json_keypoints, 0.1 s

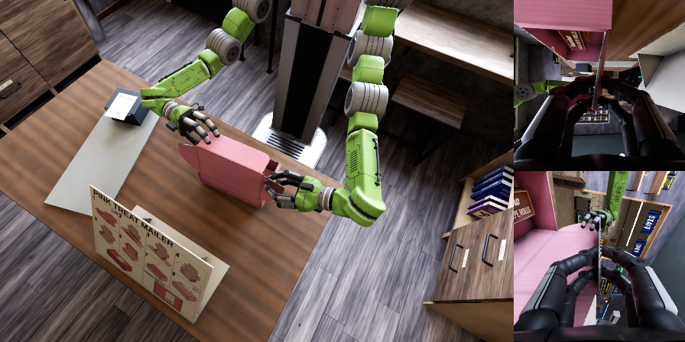R 578 -76 220, 19 98 4, -17 0 99, 0, tips 18 -5 146, 18 8 146, -18 7 146, -18 -7 147. L 612 141 184, 5 -90 -43, 100 6 -2, 0, tips 18 7 146, 18 -7 146, -18 -9 147, -18 4 146. Base. Camera 913 230 880, -42 -19 -89, -47 88 3
{"right": {"points": [554.3, -193.9, 215.3, 579.3, -76.3, 209.7, 575.9, -76.3, 229.5], "thumb": [18.5, -5.3, 145.9], "index": [18.4, 7.9, 146.2], "middle": [-18.4, 6.7, 145.9], "ring": [-18.4, -6.9, 146.7]}, "left": {"points": [606.4, 249.2, 234.9, 622.2, 141.5, 183.5, 602.2, 140.2, 183.8], "thumb": [18.4, 7.0, 146.2], "index": [18.4, -6.7, 145.9], "middle": [-18.4, -9.0, 147.3], "ring": [-18.4, 4.4, 146.3]}, "base": [0.0, 0.0, 0.000]}

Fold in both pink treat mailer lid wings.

{"right": {"points": [553.4, -193.5, 222.4, 578.5, -76.1, 213.5, 577.5, -76.1, 233.5], "thumb": [18.5, 6.6, 139.9], "index": [18.4, -13.3, 135.2], "middle": [-18.4, -10.1, 137.2], "ring": [-18.4, 11.7, 136.9]}, "left": {"points": [606.6, 248.8, 235.0, 622.4, 141.1, 183.5, 602.2, 139.8, 183.9], "thumb": [18.5, -6.3, 139.8], "index": [18.4, 10.7, 136.6], "middle": [-18.4, 13.5, 135.8], "ring": [-18.4, -12.9, 136.9]}, "base": [0.0, -0.2, 0.000]}
